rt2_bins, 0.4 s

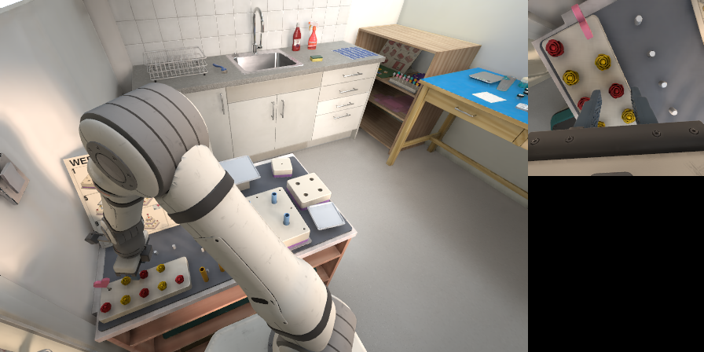R 410 357 88, 7 20 -98, 95 -32 0, 40. Base. Camera 0 120 744, 68 -26 -69, -36 -93 0

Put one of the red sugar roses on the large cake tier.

0 127 127 113 128 128 128 163 128 128 128
